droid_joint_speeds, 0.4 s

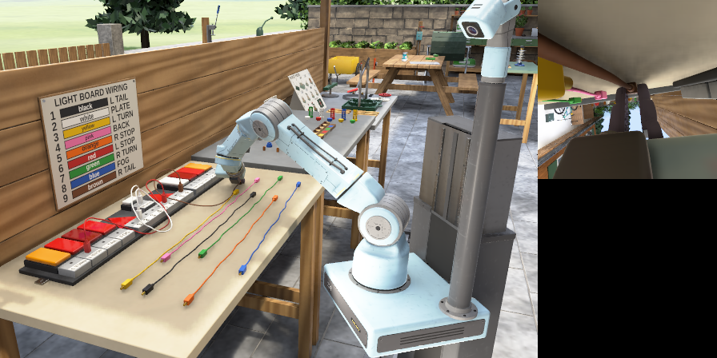R joints 41 51 -27 84 -48 37 -96, 325 -616 857, -34 -63 -70, 89 -46 -1, 13. Torso joints 426. Base. Camera 631 1047 1460, -23 -91 -33, -97 24 0

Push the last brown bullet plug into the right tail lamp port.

[0.00, 0.00, 0.00, -0.01, 0.00, 0.01, 0.00, 1.00, 0.000, 0.000, 0.000, 0.000]
